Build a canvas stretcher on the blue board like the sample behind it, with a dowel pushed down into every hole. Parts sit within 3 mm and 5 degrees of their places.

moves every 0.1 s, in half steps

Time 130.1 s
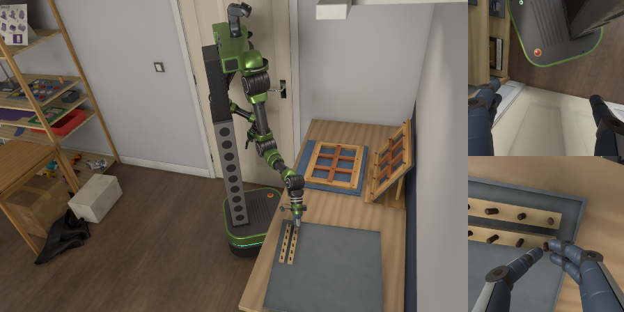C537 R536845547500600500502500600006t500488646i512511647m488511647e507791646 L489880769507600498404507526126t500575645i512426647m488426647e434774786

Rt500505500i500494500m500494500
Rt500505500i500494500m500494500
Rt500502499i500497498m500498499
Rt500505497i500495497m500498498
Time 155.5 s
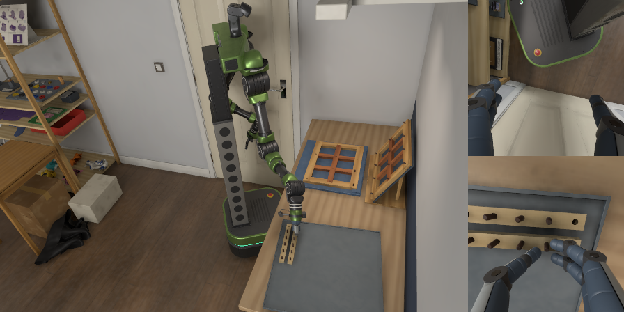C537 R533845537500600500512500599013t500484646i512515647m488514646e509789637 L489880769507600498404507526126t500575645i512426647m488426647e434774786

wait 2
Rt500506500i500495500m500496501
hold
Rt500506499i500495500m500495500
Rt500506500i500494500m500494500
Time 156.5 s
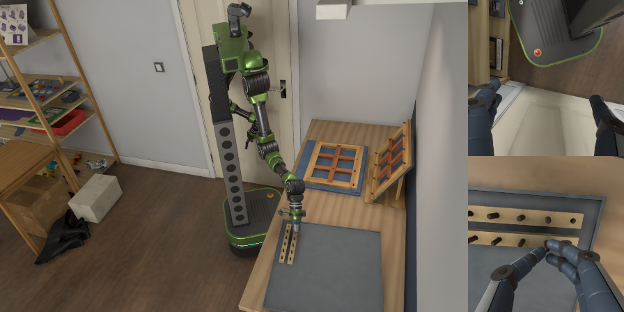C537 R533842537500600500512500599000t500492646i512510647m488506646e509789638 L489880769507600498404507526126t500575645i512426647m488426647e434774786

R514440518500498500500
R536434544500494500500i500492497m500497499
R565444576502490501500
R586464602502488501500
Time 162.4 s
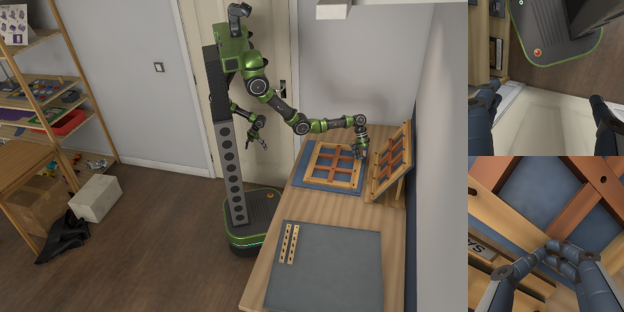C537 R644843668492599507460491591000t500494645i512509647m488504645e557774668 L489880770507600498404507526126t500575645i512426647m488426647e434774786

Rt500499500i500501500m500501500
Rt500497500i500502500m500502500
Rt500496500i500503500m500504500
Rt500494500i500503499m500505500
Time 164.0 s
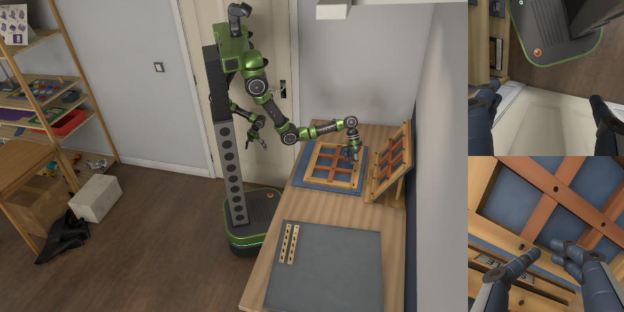C537 R625833648494600507474492596013t500484645i512515647m488514646e538785661 L489880770507600498404507526126t500575645i512426647m488426647e434774786

R386498384497526501500
R386500384496526500500
R387500385496526500500
R387500385496524500500
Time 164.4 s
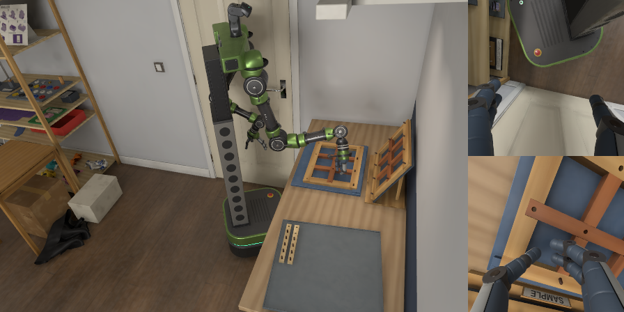C537 R606833627495600506490493599013t500484645i512515647m488514646e522790657 L489880770507600498404507526126t500575645i512426647m488426647e434774786

R387498385496524500500
R387498385496524500500
R387498385496526498500
R387500385496526498500
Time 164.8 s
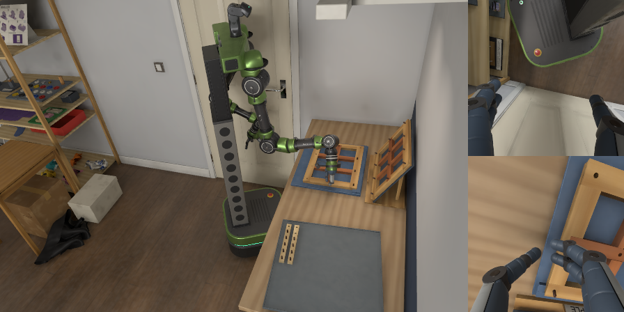C537 R586833607497600505505495600013t500484645i512515647m488514646e511791657 L489880769507600498404507526126t500575645i512426647m488426647e434774786

R388500383496526500500
R387500385496526500500
R390500384496524500500
R390500384496524500500
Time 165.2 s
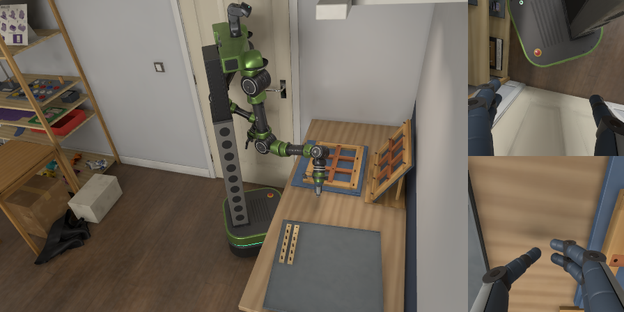C537 R567833586498600504520496598013t500484645i512515647m488514646e506792657 L489880769507600498404507526126t500575645i512426647m488426647e434774786

R388500383496526500500
R388500383496526500500
R388500383496526500500
R390498384496524500500
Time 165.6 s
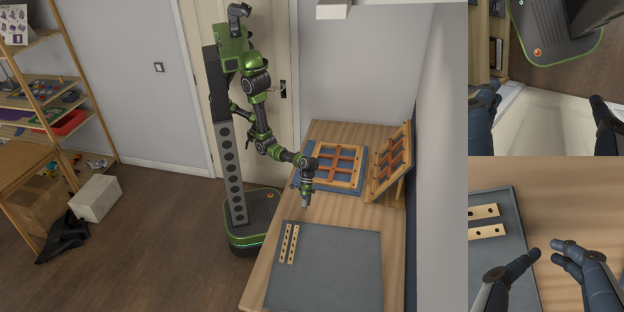C537 R547833566499600503535498594013t500484645i512515647m488514646e507792652 L489880769507600498404507526126t500575645i512426647m488426647e434774786

R390500384496524500500
R394502385496524500500
R401508393496524500500
R427526422496518500500
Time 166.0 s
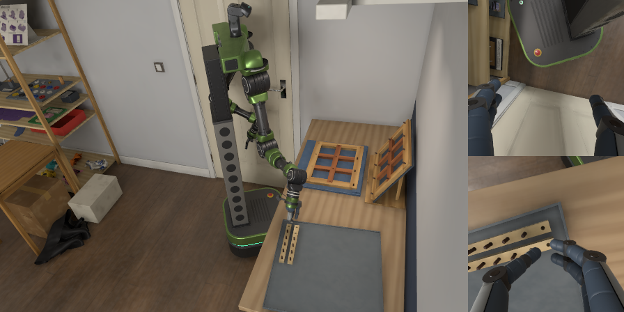C537 R528834546500600501549499587013t500484645i512515647m488514646e508790642 L489880769507600498404507526126t500575645i512426647m488426647e434774786

R457540452
R483534480
R496518494
R500504500
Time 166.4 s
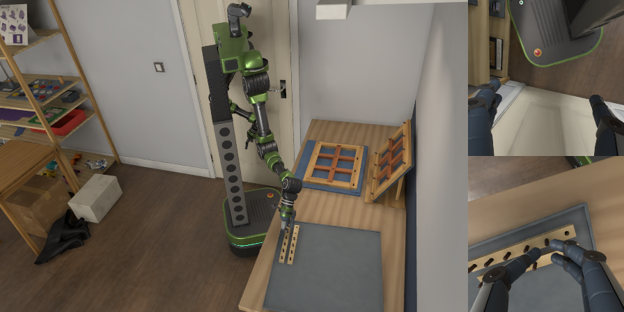C537 R522839540500600500552500585013t500484645i512515647m488514646e508789638 L489880769507600498404507526126t500575645i512426647m488426647e434774786

hold
hold
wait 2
R501498503
hold
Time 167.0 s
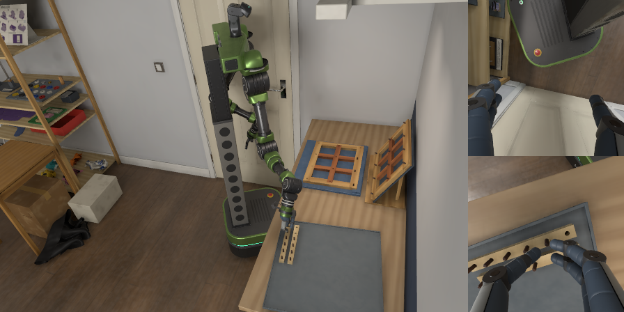C537 R522839540500600500552500585013t500484645i512515647m488514646e508789638 L489880769507600498404507526126t500575645i512426647m488426647e434774786

hold
hold
R502510501
R504520502
R504526502
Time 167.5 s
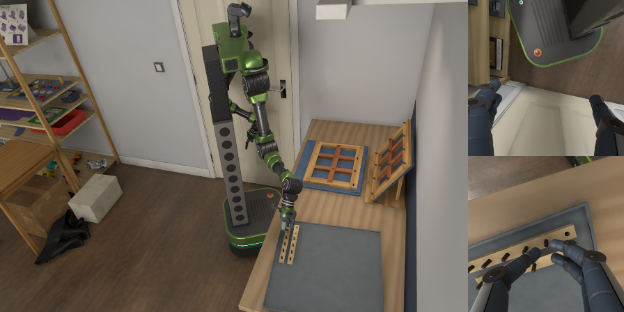C537 R523841540500600500552500585013t500484645i512515647m488514646e508789638 L489880769507600498404507526126t500575645i512426647m488426647e434774786

R502524501500502500500
hold
R500506500
hold
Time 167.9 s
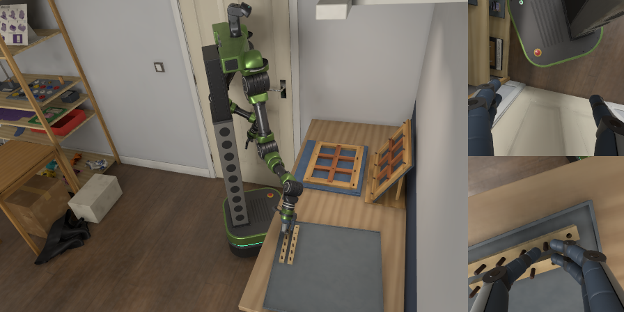C537 R523844540500600500553500585013t500484645i512515647m488514646e508789638 L489880769507600498404507526126t500575645i512426647m488426647e434774786

hold
hold
Rt500504500i500495500m500496500
hold
Rt500504500i500495500m500496500
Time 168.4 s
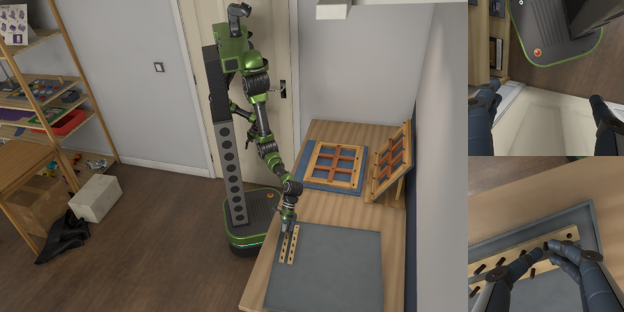C537 R523844540500600500553500585006t500488645i512511647m488511646e508789638 L489880769507600498404507526126t500575645i512426647m488426647e434774786

Rt500505500i500494500m500496500
Ri500494500m500496500
Rt500499500i500499499m500496500
Rt500501500i500497499m500500499
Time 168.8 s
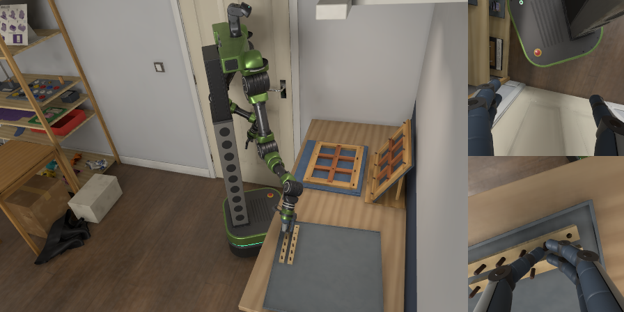C537 R523844540500600500553500585002t500489646i512509647m488507646e508789638 L489880769507600498404507526126t500575645i512426647m488426647e434774786

Rt500505498i500495498m500499499
Rt500509496i500493497m500497498
Ri500493497m500496499
R499492502i500492497
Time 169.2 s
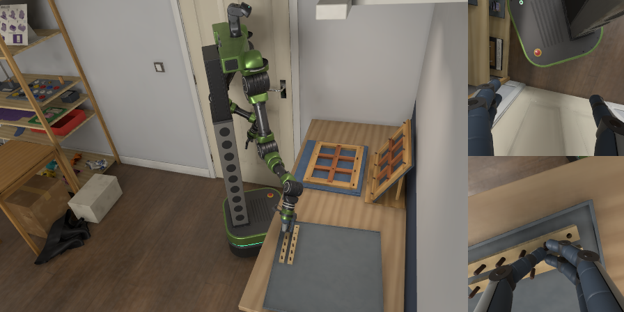C537 R523844540500600500553500585000t500492644i512509647m488504645e508789638 L489880769507600498404507526126t500575645i512426647m488426647e434774786

R499480502t500505498
R499464502i500491496
R501452503
R513442515500494500500
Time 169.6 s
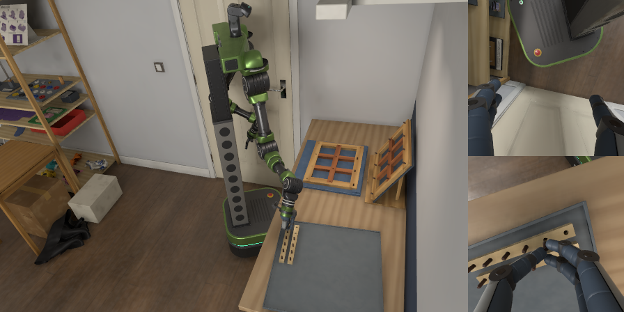C537 R523838540500600500553500585000t500492644i512509647m488504645e508789638 L489880769507600498404507526126t500575645i512426647m488426647e434774786

R532434538500486500500
R558442568500474500500
R580462595500464500500
R594484613502458501500
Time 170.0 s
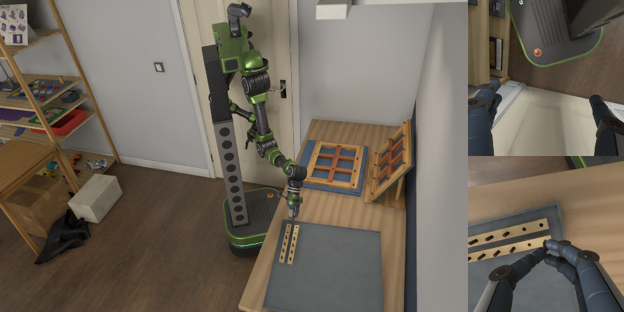C537 R534830552500600499538501592000t500492644i512509647m488503645e508791645 L489880769507600498404507526126t500575645i512426647m488426647e434774786

R598496622502456501500
R600500623503456499500
R600500623501456498500
R601500621501456498500
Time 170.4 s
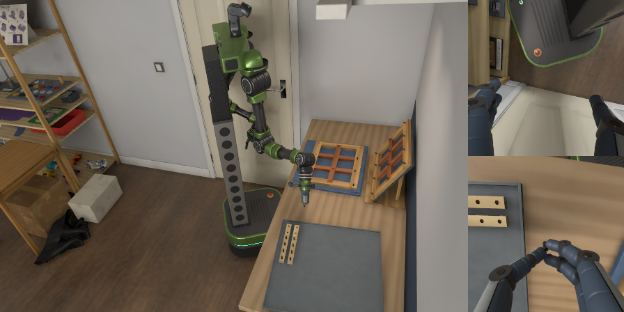C537 R551829573499600499513501599000t500492644i512508647m488503645e504792657 L489880769507600498404507526126t500575645i512426647m488426647e434774786

R601500621501456498500
R601500621503456499500
R601500621503454499500
R604500620501454498500
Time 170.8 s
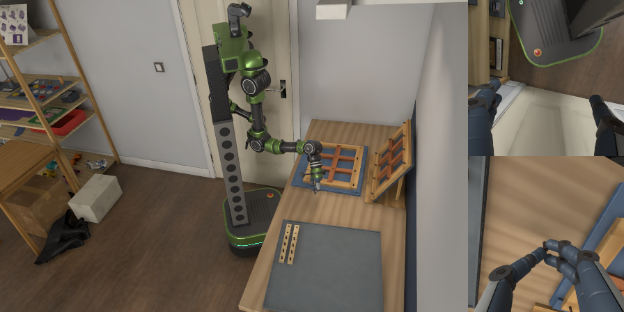C537 R569829594499600500486500599000t500492644i512508647m488503645e500792663 L489880770507600498404507526126t500575645i512426647m488426647e434774786

R604502620501454498500
R604502620501456498500
R604502620503456499500
R604500620503456499500
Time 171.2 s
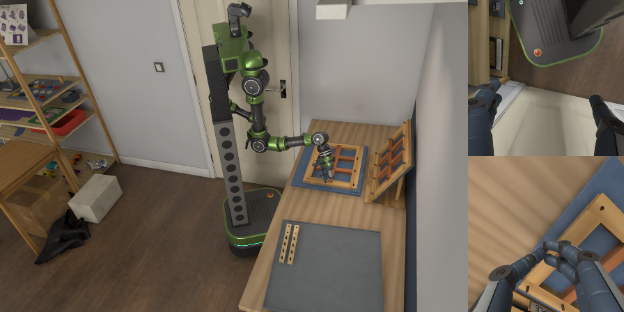C537 R587830615499600499460500592000t500492644i512508647m488503645e500792662 L489880770507600498404507526126t500575645i512426647m488426647e434774786

R604500620502456501500
R604500620502456501500
R606500621504456502500
R606500621504454502500
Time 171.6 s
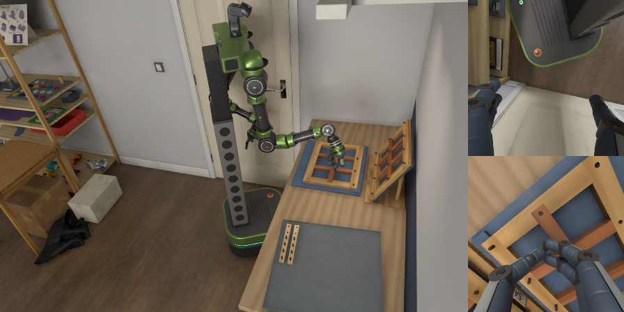C537 R605830636498600499437499578000t500492644i512508647m488503645e509792660 L489880770507600498404507526126t500575645i512426647m488426647e434774786

R606500621503454504500
R604500620503454504500t500504499i500490496
R604498620503456504500
R603498622502456501500
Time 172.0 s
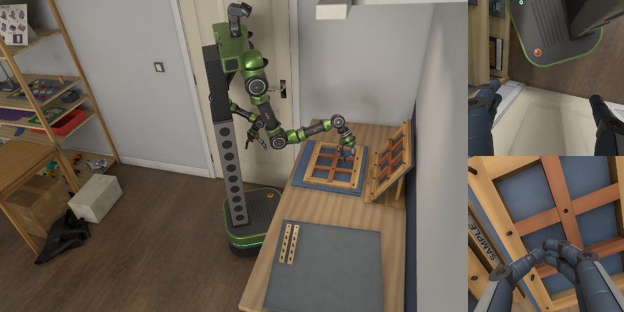C537 R623830658495600499418496558000t500491645i512508647m488503645e524789662 L489880770507600498404507526126t500575645i512426647m488426647e434774786

R603498622502456501500
R603498622502456501500
R604498620504456502500
R601498616504456502500
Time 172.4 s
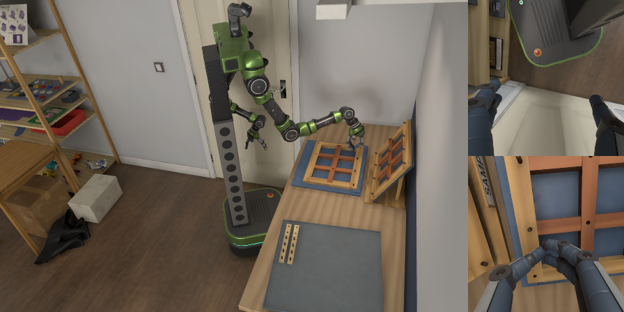C537 R641830679493600498406494534000t500491645i512508647m488503645e541783668 L489880770507600498404507526126t500575645i512426647m488426647e434774786

R598498613504458502500
R583502599502464501500
R562510573502472501500
R536512544
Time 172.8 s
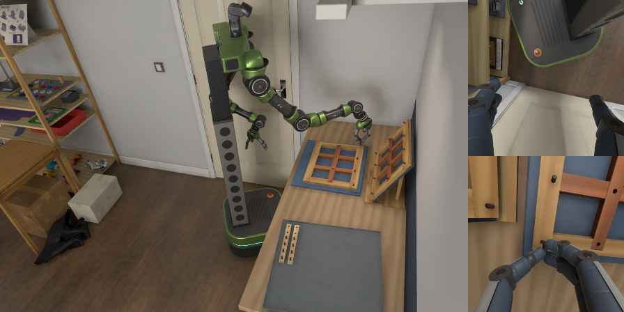C537 R655831695492600497401492514000t500491645i512508647m488503645e557772676 L489880770507600498404507526126t500575645i512426647m488426647e434774786

R515508519501492498500
hold
hold
hold
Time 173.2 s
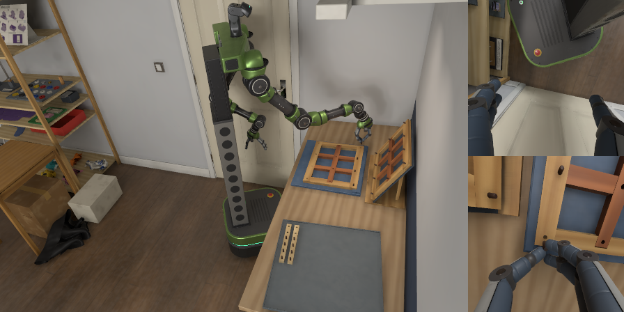C537 R656832697493600497401493511000t500491645i512508647m488503645e559771677 L489880770507600498404507526126t500575645i512426647m488426647e434774786

hold
hold
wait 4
R496514500497500501500
R493528501495500502500
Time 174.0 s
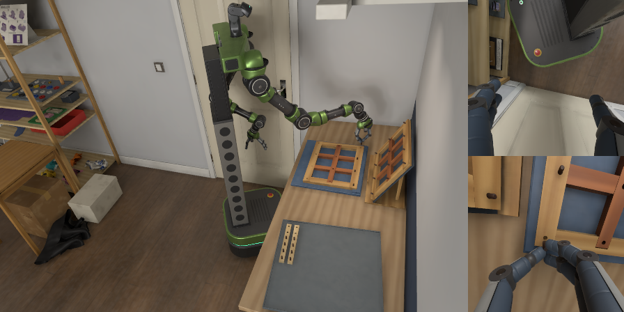C537 R656833697493600497401493512000t500491645i512508647m488503645e559771677 L489880770507600498404507526126t500575645i512426647m488426647e434774786

R493534501495500502500
R496528500
R497522501497500501500
R497518501
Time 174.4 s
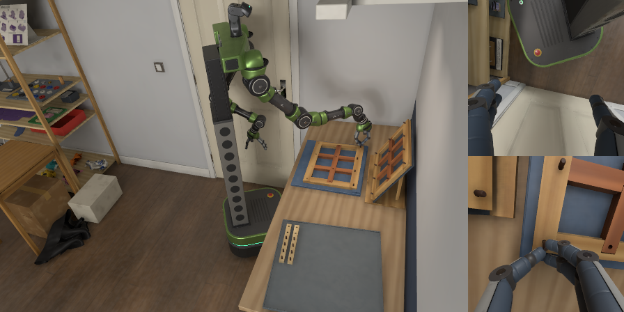C537 R655838697492599494401492512000t500491645i512508647m488503645e560770678 L489880770507600498404507526126t500575645i512426647m488426647e434774786

R498512499
hold
hold
hold
R498504499
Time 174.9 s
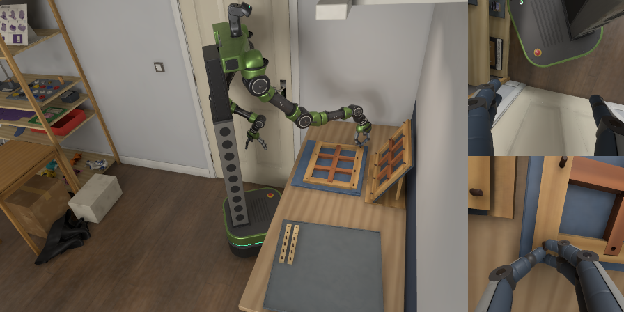C537 R655840697491599494401492512000t500491645i512508647m488503645e560769678 L489880770507600498404507526126t500575645i512426647m488426647e434774786

R499510502
R499516502
R499516502
R498512499
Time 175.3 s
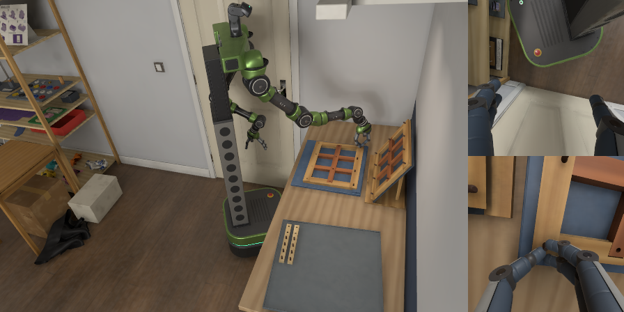C537 R656842697491599494401492512000t500491645i512508647m488503645e561769679 L489880770507600498404507526126t500575645i512426647m488426647e434774786

hold
hold
hold
Rt500503499i500496498
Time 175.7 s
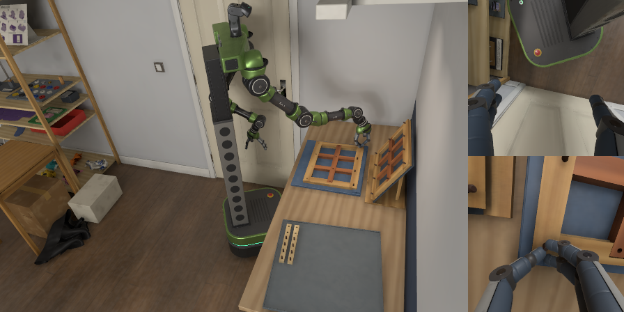C537 R656842697492599494401492512000t500491645i512508647m488503645e561768679 L489880770507600498404507526126t500575645i512426647m488426647e434774786

Rt500499500i500499500
Rt500498500i500501500m500502500
Rt500496500i500502499m500503500
Rt500495500i500503499m500505500
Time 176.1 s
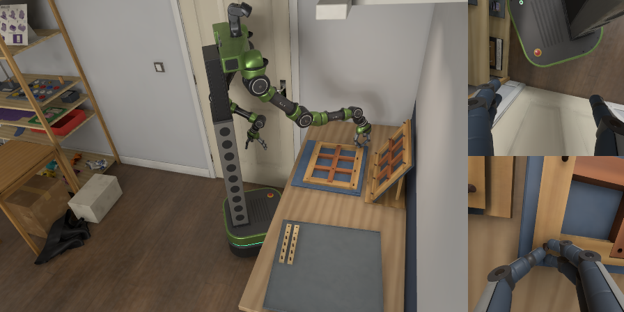C537 R656843697492599494401492512000t500490644i512511647m488505645e561768679 L489880770507600498404507526126t500575645i512426647m488426647e434774786

Rt500493501i500505499m500507501
Rt500492502m500507502
Rt500492502i500502500m500506501
R498492499t500492502m500504501
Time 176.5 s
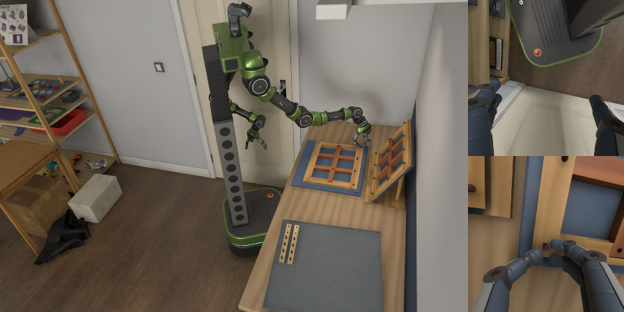C537 R655842697492599494401492512011t500486645i512515647m488513646e561768679 L489880770507600498404507526126t500575645i512426647m488426647e434774786

R498478499
R492462489500502500500t500495501
R481444475500506500500t500502500
R459448447501514498500t500504499
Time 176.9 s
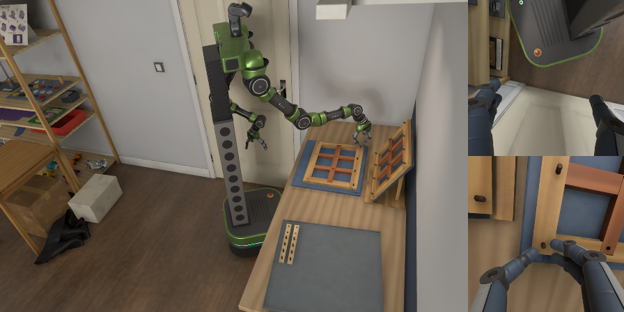C537 R654836695492599494401493514016t500481646i512515647m488514646e559771678 L489880770507600498404507526126t500575645i512426647m488426647e434774786

R435466415501522498500
R417486388501530498500t500502500
R407496376498532499500
R404500373498534499500
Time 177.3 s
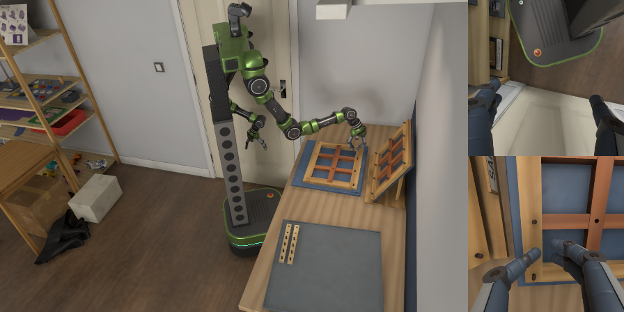C537 R640833676493600496405494530013t500484646i512515647m488514646e545781670 L489880770507600498404507526126t500575645i512426647m488426647e434774786

R404500373498534499500
R404500373498534499500
R404500373498534499500
R403500375498534499500
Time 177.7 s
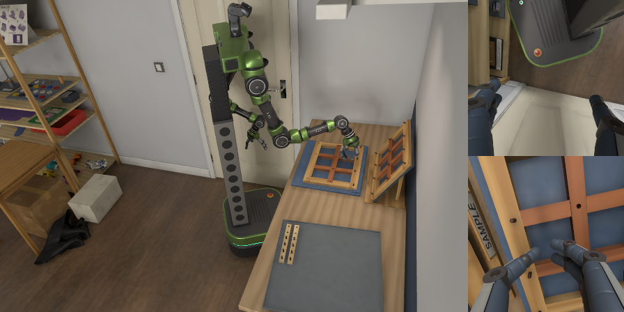C537 R624833654493600497413495549013t500484646i512515647m488514646e528788662 L489880770507600498404507526126t500575645i512426647m488426647e434774786

R405500375498534499500
R405500375498532499500
R405500375498532499500
R405500375498534499500
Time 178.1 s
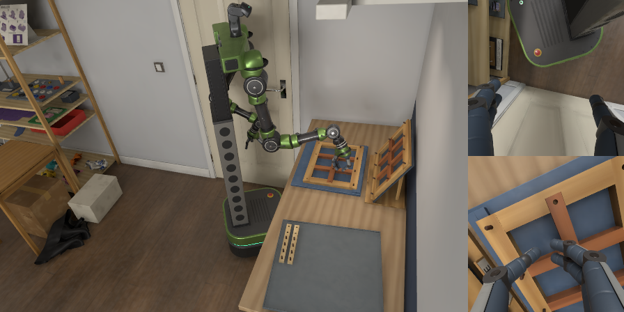C537 R607833632494600498425496566013t500484646i512515647m488514646e515791659 L489880770507600498404507526126t500575645i512426647m488426647e434774786

R405498375499534497500
R405500375499534497500
R405500375498532499500
R406500374498532499500
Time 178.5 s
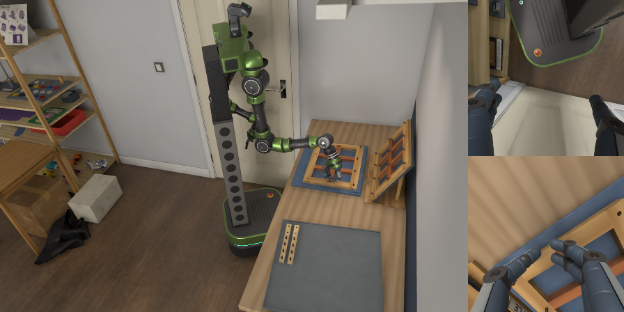C537 R591833610495600500439497580013t500484646i512515647m488514646e506792659 L489880770507600498404507526126t500575645i512426647m488426647e434774786

R408500375498534499500
R408500375498534499500
R407500376498534499500
R406500374496534498500
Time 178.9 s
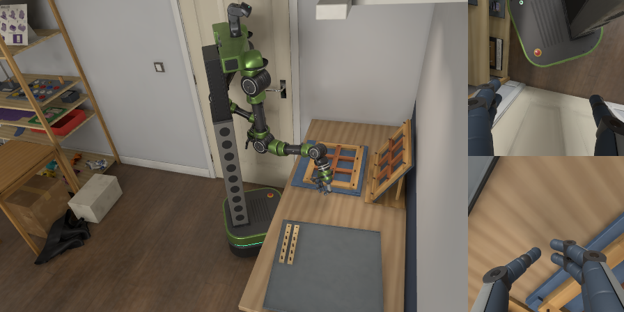C537 R575833588496600501457498590013t500484646i512515647m488514646e504792659 L489880769507600498404507526126t500575645i512426647m488426647e434774786

R406500374496534498500
R406500374498532499500
R408500375498532499500
R407500372498534499500
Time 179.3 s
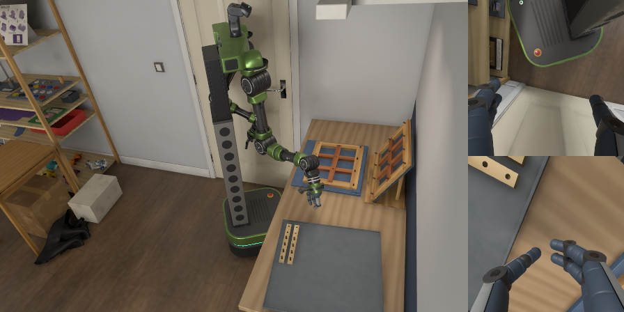C537 R558834566498600501476499597013t500484646i512515647m488514646e506792654 L489880769507600498404507526126t500575645i512426647m488426647e434774786

R409500373498534499500
R406500374498534499500
R408498375498532499500
R409500377496532498500
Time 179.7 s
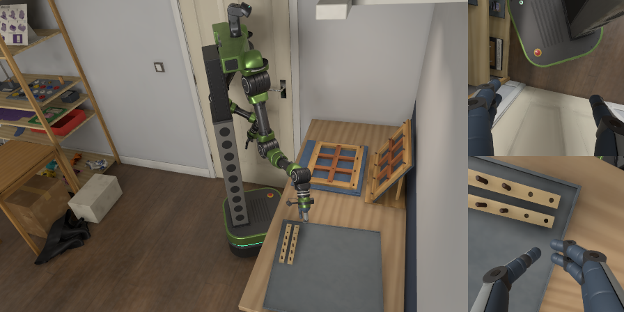C537 R542834544499600501496499600013t500484646i512515647m488514646e509790642 L489880769507600498404507526126t500575645i512426647m488426647e434774786

R413504382498532499500
R428518402498526499500
R451534436497518501500
R476538468
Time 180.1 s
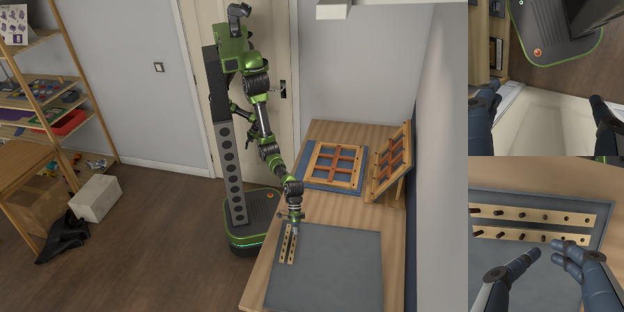C537 R530838528500600501511499599013t500484646i512514647m488514646e510786629 L489880769507600498404507526126t500575645i512426647m488426647e434774786

hold
R498508499
hold
R501500503500500500500
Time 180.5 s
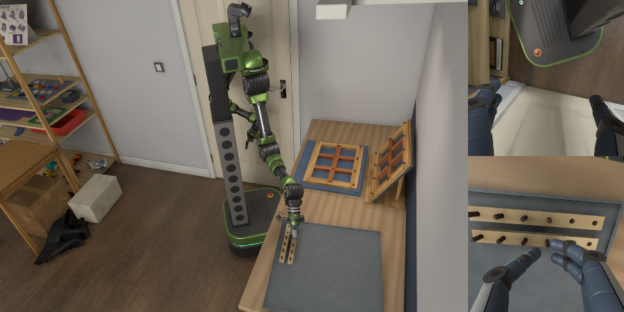C537 R530840527499600500511500599013t500484646i512514647m488514646e510786629 L489880769507600498404507526126t500575645i512426647m488426647e434774786

hold
R501504503
R503512504
R505520504499500497500
R503522504
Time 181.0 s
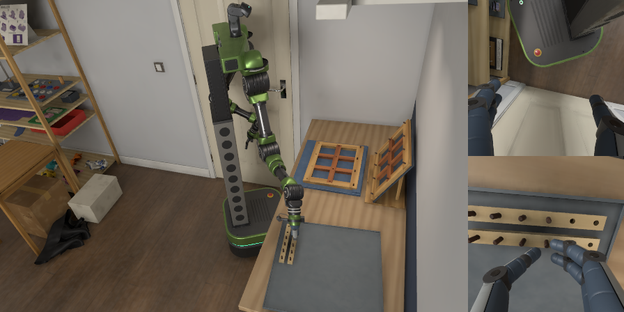C537 R530842528500600500511500599013t500484646i512514647m488514646e510786629 L489880769507600498404507526126t500575645i512426647m488426647e434774786

R501518503
hold
hold
hold
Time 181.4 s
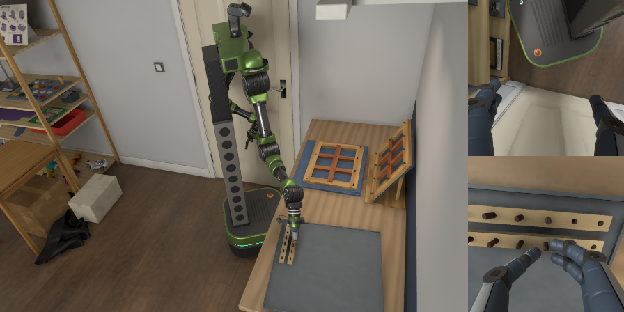C537 R530844528501600500511500599013t500484646i512514647m488514646e510786629 L489880769507600498404507526126t500575645i512426647m488426647e434774786

hold
hold
hold
R500498504
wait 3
Rt500505500i500496500m500496500
